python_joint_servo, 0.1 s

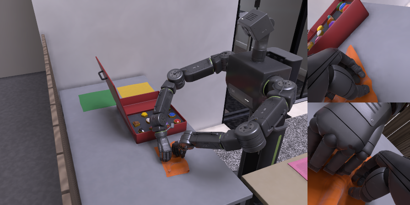R joints 75 17 -104 65 118 -41 -57, 545 12 13, 0 1 -100, 5 100 1, 11, tips 12 25 105, 18 48 106, 3 49 105, -11 49 102, -24 49 91. L joints 78 29 -110 89 110 -34 -50, 465 18 13, 0 -1 -100, 5 100 -1, 13, tips 13 -24 105, 18 -52 106, 3 -49 105, -11 -46 103, -23 -50 92. Torso joints 728. Base. Camera 978 946 951, -31 -80 -51, -93 37 -2
right.servo_j([1.307, 0.303, -1.817, 1.133, 2.055, -0.708, -0.998])
right.gripper.move(0.011)
right.move_thumb(0.012, 0.025, 0.105)
right.move_index(0.018, 0.048, 0.106)
right.move_middle(0.003, 0.049, 0.105)
right.move_ring(-0.011, 0.049, 0.102)
right.move_little(-0.024, 0.049, 0.091)
left.servo_j([1.363, 0.511, -1.927, 1.553, 1.927, -0.594, -0.881])
left.gripper.move(0.013)
left.move_thumb(0.013, -0.024, 0.105)
left.move_index(0.018, -0.052, 0.106)
left.move_middle(0.003, -0.049, 0.105)
left.move_ring(-0.011, -0.046, 0.103)
left.move_little(-0.023, -0.050, 0.092)
torso.move(0.728)
base.move(0.000, 0.000, 0.000)

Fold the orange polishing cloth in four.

right.servo_j([1.301, 0.299, -1.815, 1.121, 2.056, -0.711, -1.006])
right.gripper.move(0.000)
right.move_thumb(0.012, 0.031, 0.105)
right.move_index(0.018, 0.041, 0.106)
right.move_middle(0.003, 0.044, 0.105)
right.move_ring(-0.011, 0.044, 0.102)
right.move_little(-0.023, 0.044, 0.091)
left.servo_j([1.356, 0.511, -1.927, 1.546, 1.929, -0.595, -0.889])
left.gripper.move(0.003)
left.move_thumb(0.013, -0.030, 0.105)
left.move_index(0.018, -0.047, 0.106)
left.move_middle(0.003, -0.044, 0.105)
left.move_ring(-0.011, -0.040, 0.102)
left.move_little(-0.023, -0.044, 0.092)
